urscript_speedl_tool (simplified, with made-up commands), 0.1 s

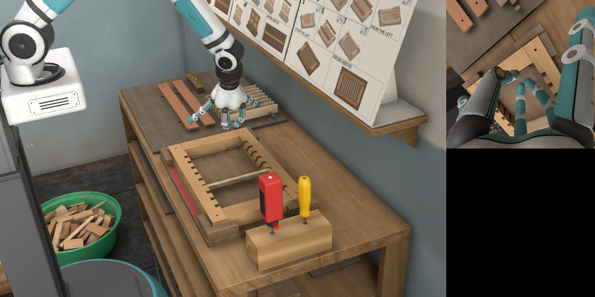R -42 765 1474, -7 96 28, 34 29 -90, 13, tips 0 -14 146, 109 -35 133, 9 12 146, -9 12 147, -111 -36 131. Base. Camera 882, -4 50 86, 100 8 0

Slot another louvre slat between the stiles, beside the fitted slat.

speedl(in_tool([0.123, -0.247, 0.064, -0.30, 0.00, -0.01]), a=5)
rq_move(234)
set_thumb([0.000, 0.000, 0.000])
set_index([0.011, 0.002, -0.011])
set_middle([0.000, 0.000, 0.000])
set_ring([0.000, 0.000, 0.000])
set_little([0.000, 0.000, 0.000])
set_base([0.000, 0.000, 0.00])
